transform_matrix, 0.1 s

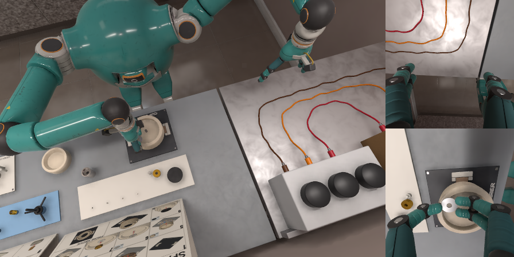R 417 -53 75, 1 0 -100, -100 1 -1, 21, tips 0 -21 130, 12 17 131, -12 17 131. L 387 483 207, 0 0 -100, 0 -100 0, 126, tips 0 75 145, 12 -74 147, -12 -74 147. Base. Camera 727 82 840, -35 8 -93, 29 96 -3
right matrix: -0.010 -1.000 0.008 0.417 -1.000 0.010 -0.004 -0.053 0.004 -0.008 -1.000 0.075; gripper: 0.021; thumb: 0.000 -0.021 0.130; index: 0.012 0.017 0.131; middle: -0.012 0.017 0.131
left matrix: 1.000 0.000 0.000 0.387 0.000 -1.000 0.001 0.483 0.000 -0.001 -1.000 0.207; gripper: 0.126; thumb: 0.000 0.075 0.145; index: 0.012 -0.074 0.147; middle: -0.012 -0.074 0.147
base: 0.000 0.000 0.000

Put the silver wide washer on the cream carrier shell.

right matrix: -0.010 -1.000 0.004 0.393 -1.000 0.010 0.000 -0.028 0.000 -0.004 -1.000 0.072; gripper: 0.006; thumb: 0.000 -0.017 0.129; index: 0.012 0.014 0.130; middle: -0.012 0.014 0.130
left matrix: 1.000 0.000 0.000 0.387 0.000 -1.000 0.000 0.483 0.000 0.000 -1.000 0.207
